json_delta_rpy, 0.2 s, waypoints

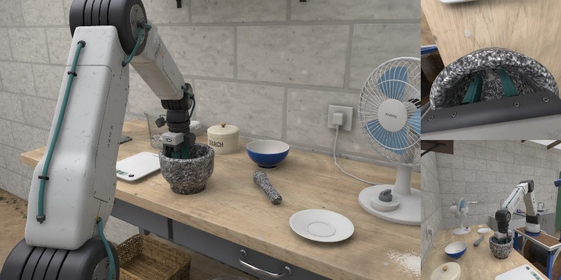R 804 231 943, 0 0 -100, 99 13 0, 36. Camera -3 -488 1386, 76 57 -31, 59 -81 -3

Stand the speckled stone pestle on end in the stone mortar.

{"arm": {"position": {"x": 0.3, "y": -2.3, "z": 40.8}, "rotation": {"roll": 0.4, "pitch": -0.1, "yaw": -0.5}}}
